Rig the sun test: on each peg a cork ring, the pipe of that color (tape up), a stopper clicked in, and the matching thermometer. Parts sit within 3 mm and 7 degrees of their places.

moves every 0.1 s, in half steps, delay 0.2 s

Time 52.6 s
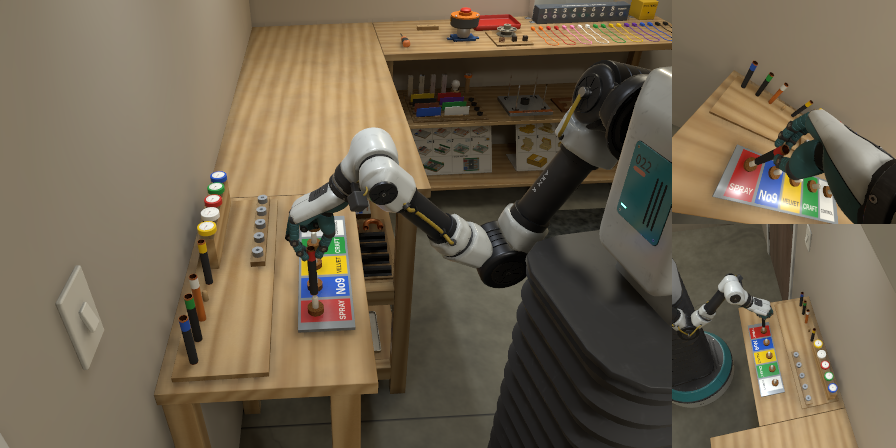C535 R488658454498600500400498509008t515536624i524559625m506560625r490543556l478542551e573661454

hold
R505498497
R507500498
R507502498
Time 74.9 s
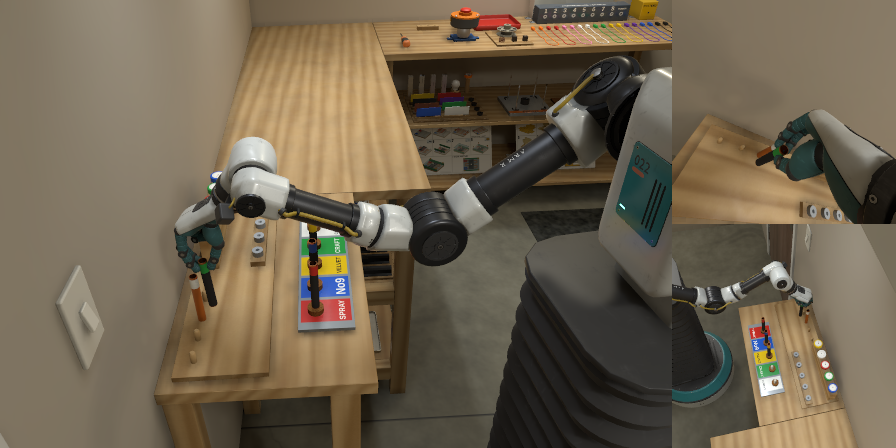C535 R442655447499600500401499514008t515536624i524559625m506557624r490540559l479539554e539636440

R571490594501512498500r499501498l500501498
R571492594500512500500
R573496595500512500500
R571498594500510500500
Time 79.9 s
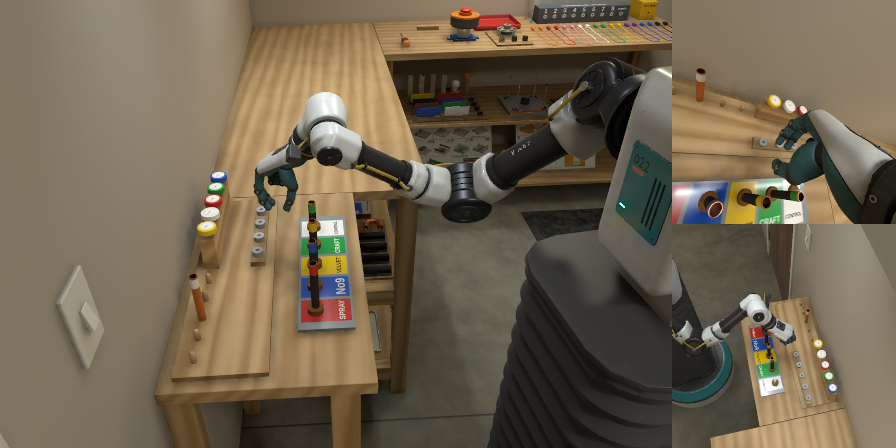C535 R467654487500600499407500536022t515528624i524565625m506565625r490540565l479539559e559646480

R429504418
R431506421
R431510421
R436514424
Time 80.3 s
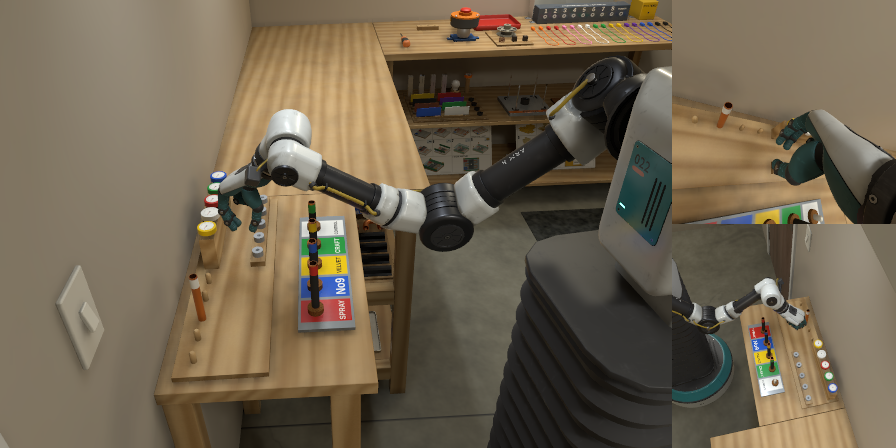C535 R452655470500600500407500536022t515528624i524565625m507565626r490540566l479539559e546642457

R442514432
R451514443
R463514454
R477514471
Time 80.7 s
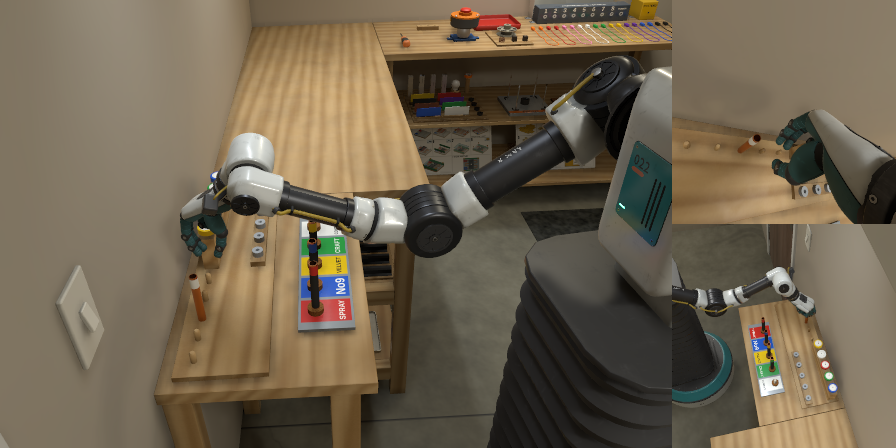C535 R438658455500600500407500535022t515528624i524565625m507565626r490540566l479539559e537633443

R491514487
R499510498
hold
hold
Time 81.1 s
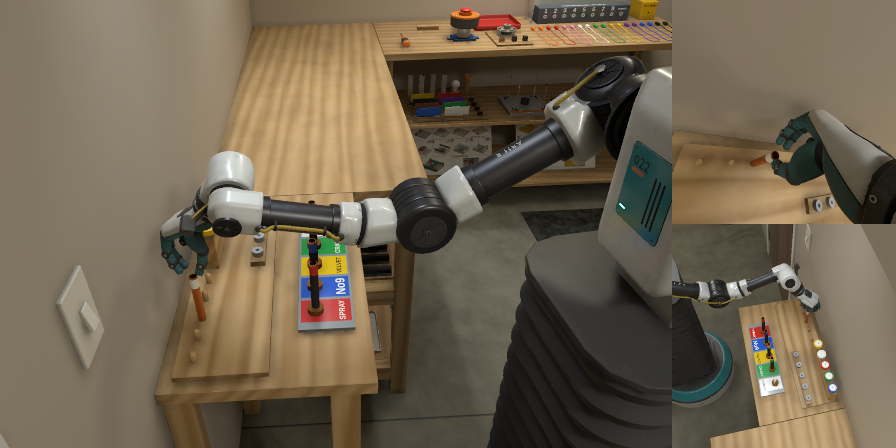C535 R432661448500600500407500536022t515528624i524565625m507565626r490540566l479539559e534628438

hold
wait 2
R504496499
R506496500
hold
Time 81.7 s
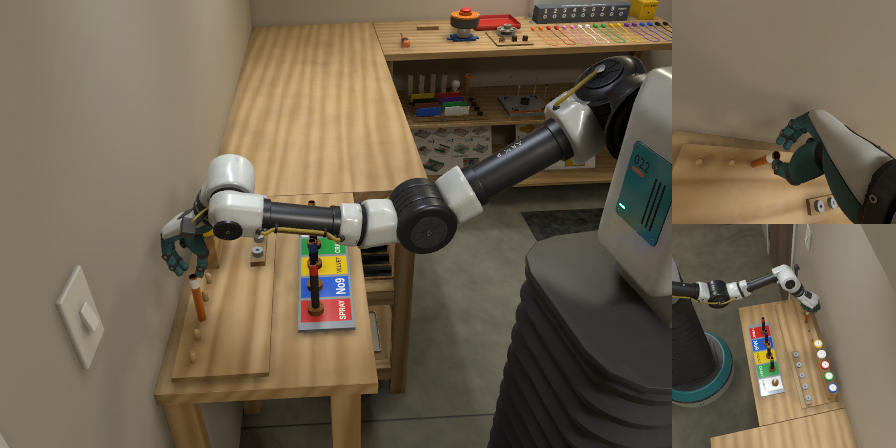C535 R432662449499600500407499536022t515528624i524565625m507565626r490540566l479539559e534628439

hold
hold
R502518499
R502536499t500504501i500495500m500494500
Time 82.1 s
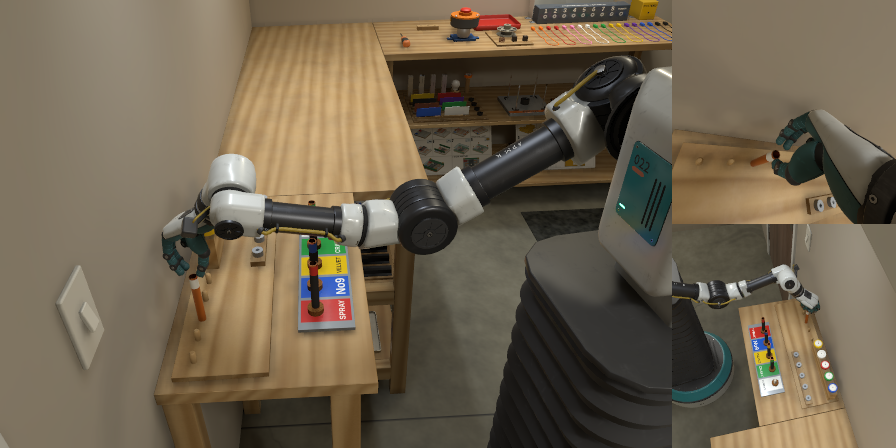C535 R432662449499600500407499536022t515528624i524565625m507565626r490540566l479539559e534629439

R504534499
R502514499t500504500i500494500m500494499
Rt500503500i500497500m500498500
R503498497t500506498i500497499m499497499
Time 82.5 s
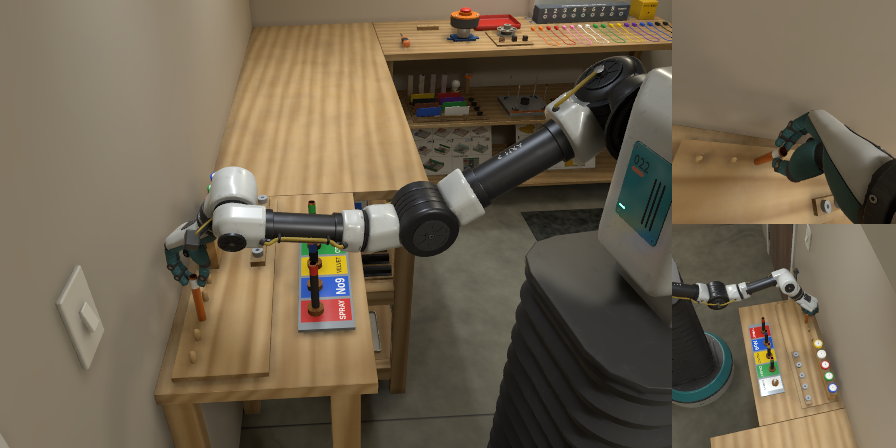C535 R432668449500600500407500536014t515531625i524561626m507560626r490540566l479539559e535630439

Rt501510497i499496498m499495498r500500497l500500497
Rt501510497i499496498l501500497
R502490499i499495499m500495498r500500497
R502458499i499495499r500500497l501501498
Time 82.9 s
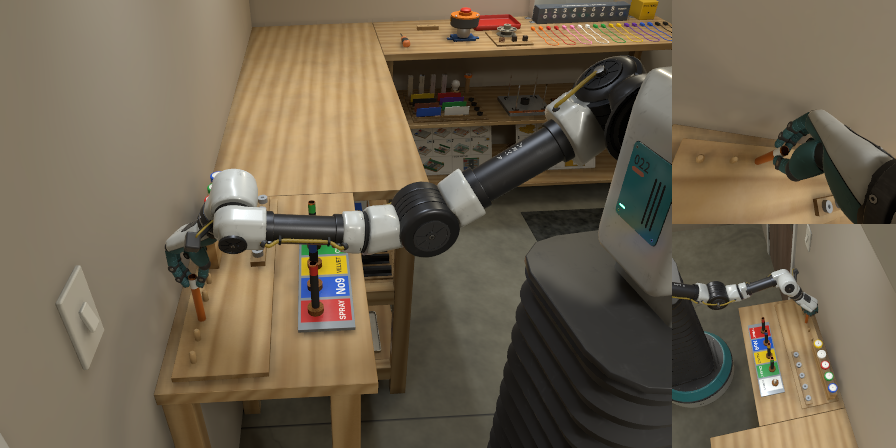C535 R432669449499600500407499536009t515535624i524559625m506558625r490540564l479539558e535630439

R505424504l501500498
R520408524500504500500r500500497l500500498
R539420548500508500500r500500497l500500498
R553442573500510500500
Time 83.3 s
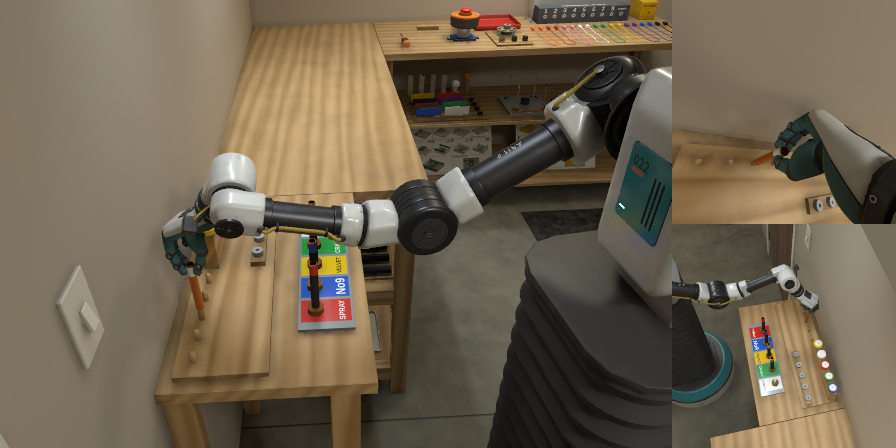C535 R433659449499600500407499536009t515535624i523558625m506558625r490540561l479540555e535629439

R561462585500510500500r500501497l500501498
R564480590501510498500
R564486590501508498500
R566492591500508500500t500509497r499501499l500501499
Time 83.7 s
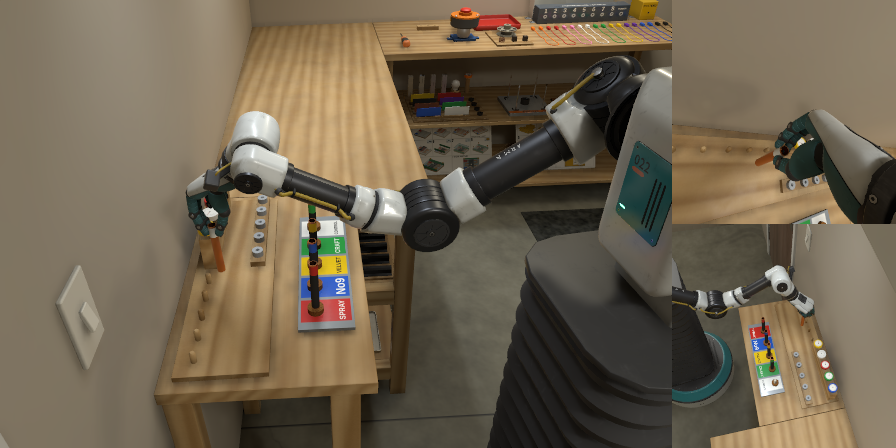C535 R443649465499600500409499542009t515535624i523558625m506558625r490540558l479540553e538634447

R568494591500510500500
R566500591500510500500
R564502590500510500500r500502499l500501499
R566506593500510500500
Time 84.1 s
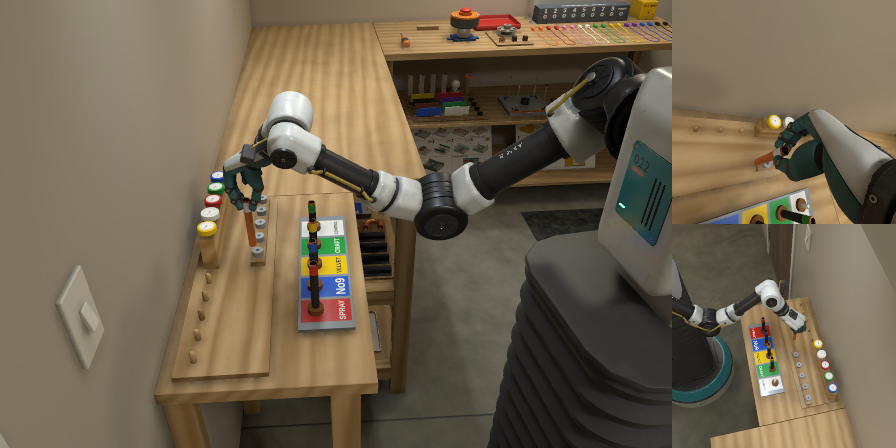C535 R456648484499600500412499548008t515535624i523558625m506558625r490541557l478541552e546641464

R564506592500510500500
R564510590500508500500
R564514590500508500500
R560516583500508500500
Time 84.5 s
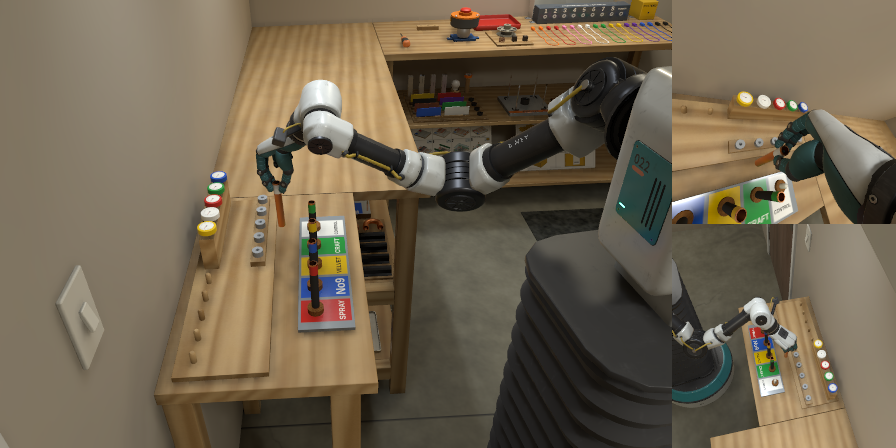C535 R469650503498600500416499554008t515535624i523558625m506558625r490543556l478542551e560642487

R551514572500508500500
R541512555500508500500
R531512540
R517512521
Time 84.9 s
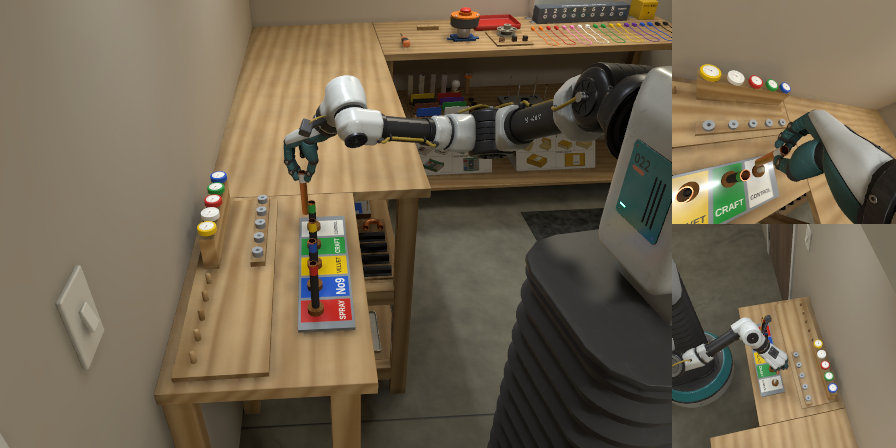C535 R481655520498600500419499559008t515535624i523558625m506558625r490543556l478542551e578629512

R506512508
hold
hold
hold
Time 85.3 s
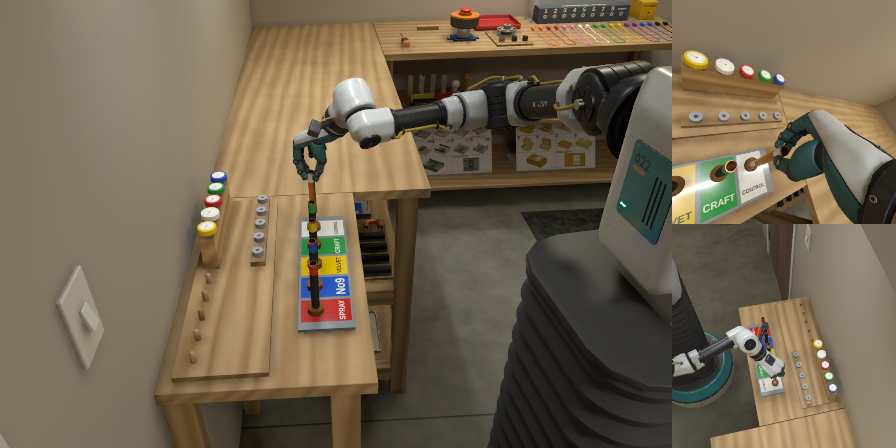C535 R484658524498600500420499560008t515535624i523558625m506558625r490543556l478542551e585617521

hold
hold
hold
R499498498
hold
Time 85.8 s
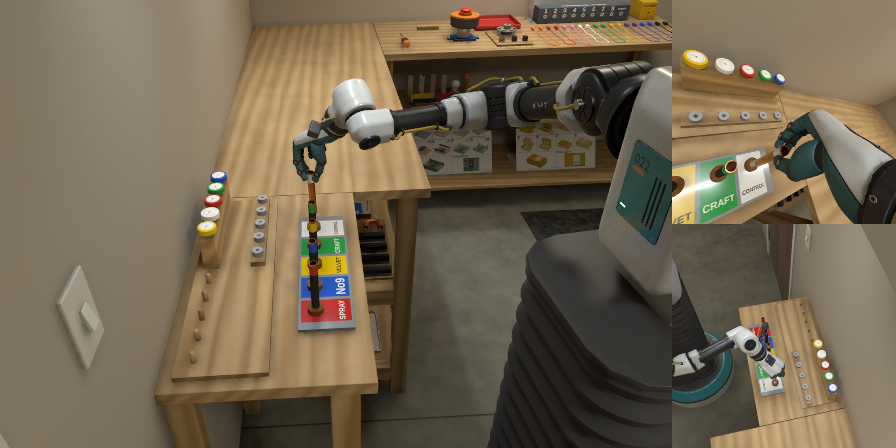C535 R484658524498600500420499560008t515535624i523558625m506558625r490543556l478542551e585617521

hold
hold
R499500496
R500506494
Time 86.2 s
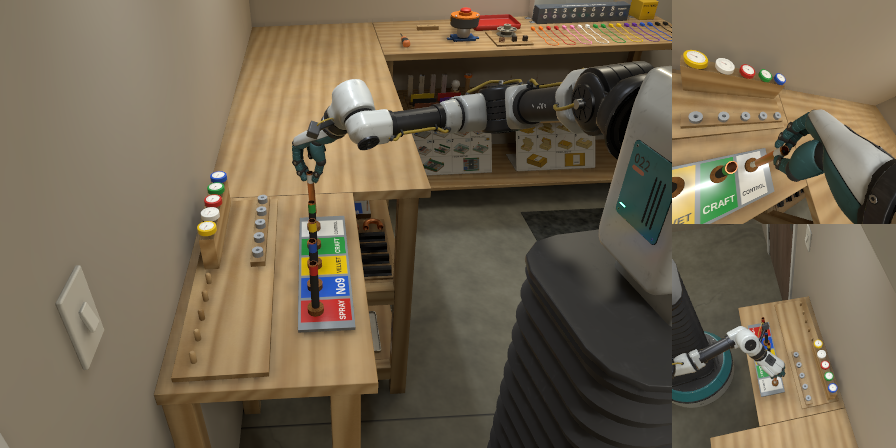C535 R483658524498600500420499560008t515535624i523558625m506558625r490543556l478542551e585618520

R500514494
R501516498
R502520499501500502500
R505520497501500504500
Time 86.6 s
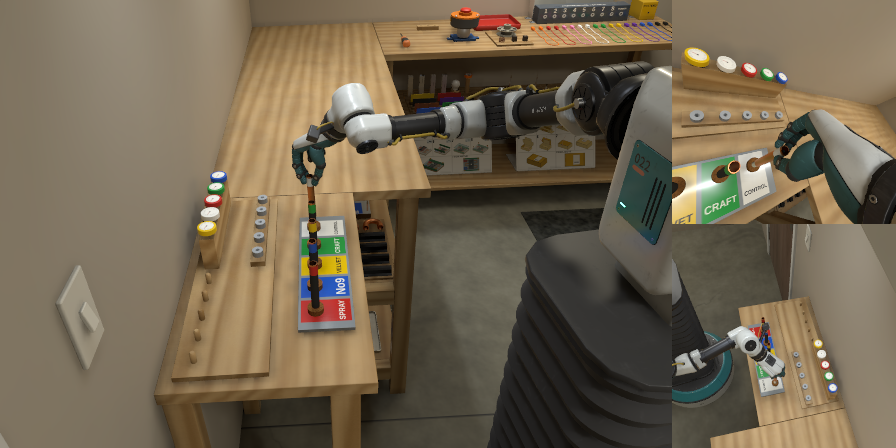C535 R483660523498600500420499560008t515535624i523558625m506558625r490543556l478542551e585622519

R505518497
R503512497
R501506498
hold
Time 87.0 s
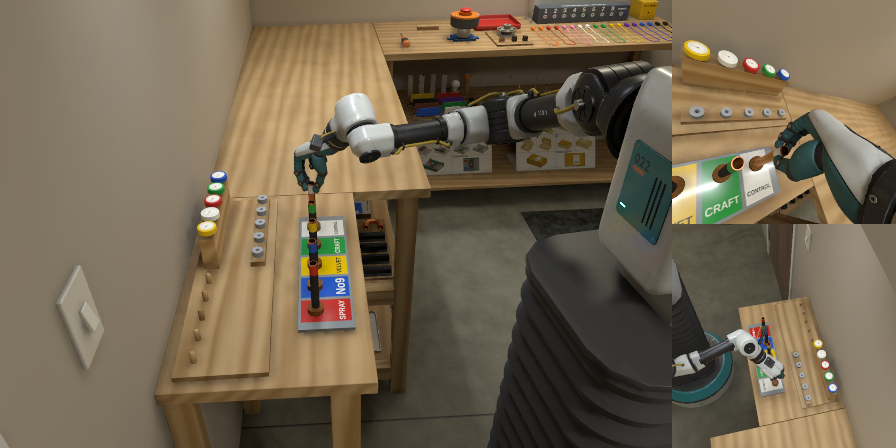C535 R484665523497600500420497560008t515535624i523558625m506558625r490543556l478542551e586624518

Rt500508498
hold
Rt500506499i499496499m500497499
R501500498t500502500i500499500m500499500
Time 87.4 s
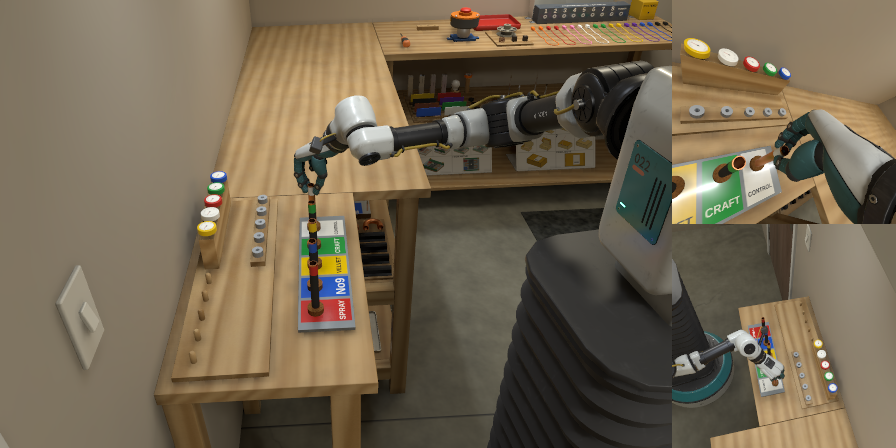C535 R484666523497600500420497560009t515535624i523558625m506558625r490543556l478542551e586625517

R501502498t500499500i500501500m500501500
R501502498501500498500t500497500i500504500m500503500
R501494498500500494500t500495500i500506500m500505500
R501472496t501494500i500506500m500507500r500498504l501498503
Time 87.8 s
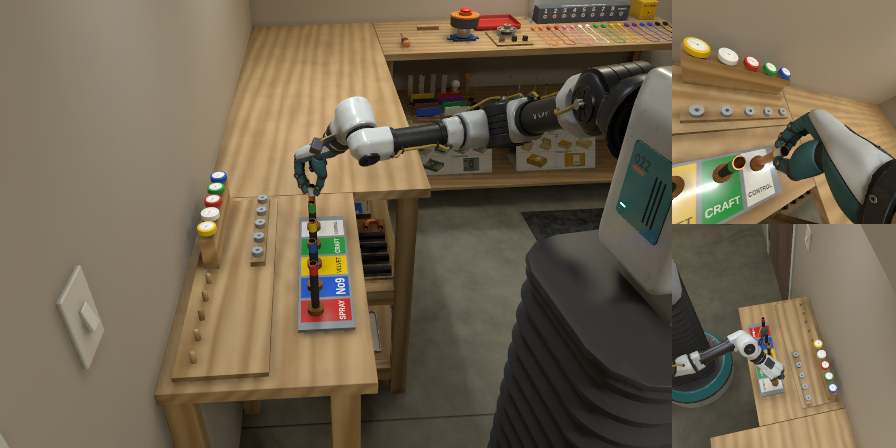C535 R484666523497600500420497560011t514533625i523559626m506559625r490543556l478542551e586626517

R501452496t501497500m500505500r500499503l501497504
R501458498r500498507l500498504
Rr500500504
Rr500500504l500500502
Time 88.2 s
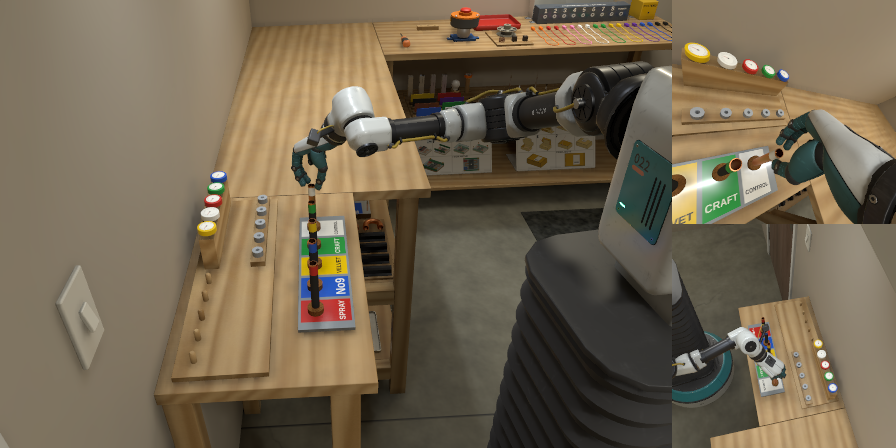C535 R484660523499600500420499560022t515528625i523565625m506565625r490542559l479540554e585623518

Rr500500502
R501496498r500500502l501500502
R501486498r500500502e501492498
R501468498r500500502l500500502e499478496
R501452498r500499501l500500502e499464496
